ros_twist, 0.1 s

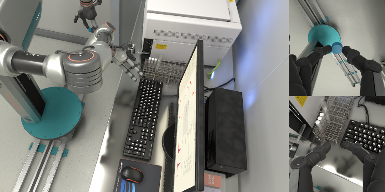R 573 -17 942, 71 22 -67, 30 -95 0, 22, tips 0 -21 145, 23 95 135, 0 19 147, -23 95 135. L 327 174 951, -1 0 -100, 77 -63 -1, 18, tips 0 19 145, 23 -88 140, 0 -17 147, -23 -88 140. Base. Camera 556 -713 1811, 7 50 -86, 99 3 11

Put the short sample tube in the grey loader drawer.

right_twist: {linear: {x: 0.000, y: 0.000, z: 0.000}, angular: {x: 0.00, y: 0.00, z: 0.00}}
right_gripper: {position: 0.023}
right_thumb: {thumb_x: 0.000, thumb_y: 0.000, thumb_z: 0.000}
right_index: {index_x: 0.000, index_y: 0.000, index_z: 0.000}
right_middle: {middle_x: 0.000, middle_y: 0.000, middle_z: 0.000}
right_ring: {ring_x: 0.000, ring_y: 0.000, ring_z: 0.000}
left_twist: {linear: {x: 0.000, y: 0.000, z: 0.000}, angular: {x: 0.00, y: 0.00, z: 0.00}}
left_gripper: {position: 0.002}
left_thumb: {thumb_x: 0.000, thumb_y: 0.000, thumb_z: 0.000}
left_index: {index_x: 0.000, index_y: 0.000, index_z: 0.000}
left_middle: {middle_x: 0.000, middle_y: 0.000, middle_z: 0.000}
left_ring: {ring_x: 0.000, ring_y: 0.000, ring_z: 0.000}
cmd_vel: {linear: {x: 0.016, y: 0.108}, angular: {z: 0.05}}
